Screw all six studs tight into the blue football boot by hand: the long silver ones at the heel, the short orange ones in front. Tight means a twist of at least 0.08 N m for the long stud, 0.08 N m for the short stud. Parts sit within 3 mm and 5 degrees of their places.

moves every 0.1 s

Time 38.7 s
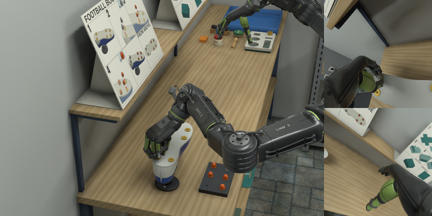C530 R565676696501600499408501539096t515488623i521606624m504606625r487607622l472604602e640663729 L493732587499600500592501540018t516469624i524436626m506437625r490460565l478460557e548688525

Ll500500502
Lr500500501
hold
Ll501501501
Lt499497501i500506500m500505500
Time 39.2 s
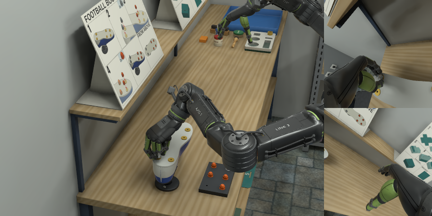C530 R565676696501600499408501539096t515488623i521606624m504606625r487607622l472604602e640663729 L493732586500600500591500541018t516470624i524437626m506437625r490460566l479461560e547689526

hold
L500499500500501500500t499496501
L501499500500503500500t500498499i500502499m500501499
L501499499500507500500t501494497i499503498m500503498r500499498l500500499
L501500499500517500500t501493497r500500497l500500497
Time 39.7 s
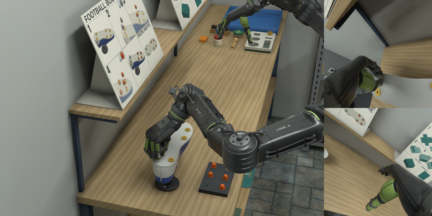C530 R565676696501600499408501539096t515488623i521606624m504606625r487607622l472604602e640663729 L493732587500600500594500533010t515466624i523443625m506441625r490460565l479461559e548688525

L501499499500529500500t501493498m500504498
L501499499500542499500t500492498i500503500r500500497l501500497e514493469
L501499499501550499500t499491497i500504499r500500497l501499497
L501499499501549500500t499490497m500504499
L501499499501545500500t499489496i499505498m500505498r500500497l500500498e509493484
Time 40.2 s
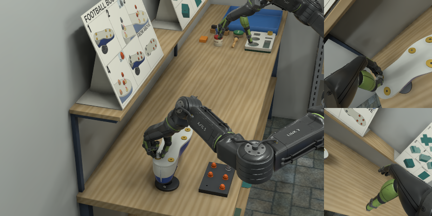C530 R565676696501600499408501539096t515488623i521606624m504606625r487607622l472604602e640663729 L493732586500600499589499454008t516465624i524443625m506441625r491460561l479460555e555686511

L500499499501542500500t499489496m499506498r500500497l500500498
L500499499501541500500t499488496i499505498l500500498
L500499499500540500500r499499498l500499498
L500499500500541500500m500506498r499499498
L500499500500543499500
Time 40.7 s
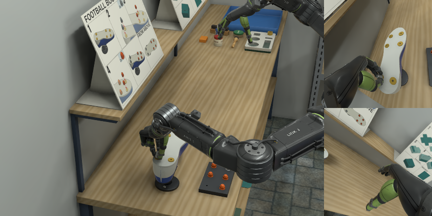C530 R565676696501600499408501539096t515488623i521606624m504606625r487607622l472604602e640663729 L493732586500600499531499405008t516465624i524444625m506442625r490459557l479460552e554686511

L500499499500545499500
L500499500501550499500r500499499l500499499
L501499500501543499500
L501499500501523500500
hold
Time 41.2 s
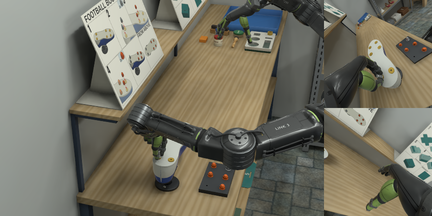C530 R565676696501600499408501539096t515488623i521606624m504606625r487607622l472604602e640663729 L493732586500600501467501406008t517465624i524443625m506442625r490459556l478459551e547688528

Lt497488496m500505498r500498499
hold
L501499501499499499500t498493498i499503499m500503499r500499500
L501499501499497500500t500499500i500501500m500501500r500501500
L501499500499487500500t501502500i500498500m500498500e505499487
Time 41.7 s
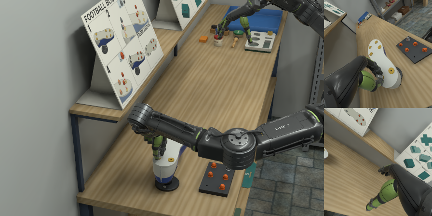C530 R565676696501600499408501539096t515488623i521606624m504606625r487607622l472604602e640663729 L493732586500600500471500404009t516467624i524443625m506442625r490458556l478459551e546688528

L500500500500469500500t501503500i500496500m500497500r500501500
L501500499500458500500i500497500
L502499499500455501500e517494465
L502498500500456501500t500499500
L502498501501458501500
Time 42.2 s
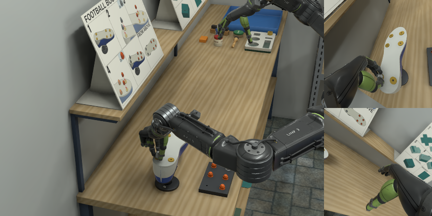C530 R565676696501600499408501539096t515488623i521606624m504606625r487607622l472604602e640663729 L493732586500600499546499411014t517469624i524440625m506439625r490458556l478459551e554686511

L501499501501460500500
L501499501501459500500i500499500m500498500r500501502l500501501e502504498
L501498500500457500500t499501500i500498500r500500503l500500503e498513506
L501498500500455500500r500500503l500500503
L501499500500453501500i500498500r500501503l500501502
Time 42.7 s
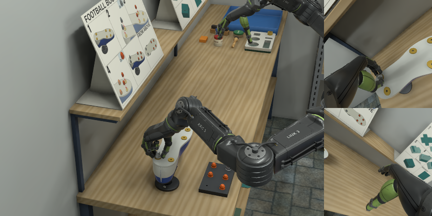C530 R565676696501600499408501539096t515488623i521606624m504606625r487607622l472604602e640663729 L493732586501600500596500472016t516469624i524438625m506437625r490459559l478459554e555688511

L501499501499452501500t499501500r500500502l501502503
L501499500499452500500r500500502l501502503e482503536
L501498500500464500500r500500502l501501503
L501499500499483500500r500500502l500501502
Lr500500502l500500502
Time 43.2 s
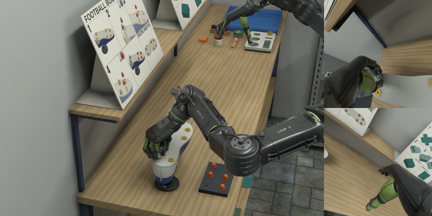C530 R565676696501600499408501539096t515488623i521606624m504606625r487607622l472604602e640663729 L493732587500600500595500531017t516469624i524437625m506437625r490459563l479461557e549690523

L501499498r500500502
Lr500500502
Lr500500502l500500501
Lt499496500i500503500m500504500r500501502
hold
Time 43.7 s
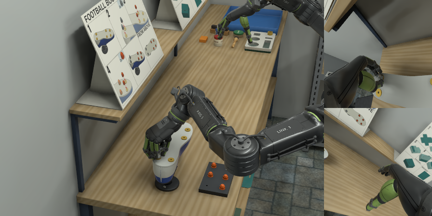C530 R565676696501600499408501539096t515488623i521606624m504606625r487607622l472604602e640663729 L493732586500600500595500531015t515468624i524438625m506439625r490460566l478461559e549690523

L501499500500502500500i500503500m500504500
L501499500500503500500t501500500i500499500m500499500
L501499500501506500500t501495499i499501500m500502499r500500499
L501499500501517500500t501490497i499503499m500504498r500500497l501499498e505496487
L501499499500529500500t501487495i499505498m500506497
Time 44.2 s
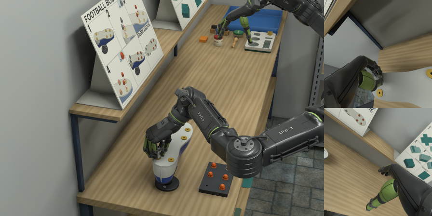C530 R565676696501600499408501539096t515488623i521606624m504606625r487607622l472604602e640663729 L493732587500600500599500511009t516465624i523441624m506441625r490460564l479461558e550689520

L501499498500541500500t501488496r500500497l501499497
L500499498500547500500t500488496i499504499m500506498r500500497
L500499499500547500500t499489496l500500498e511491480
L500499499501544500500r500500497l500500498
L500499499501542500500t498488496r500500497l500500498
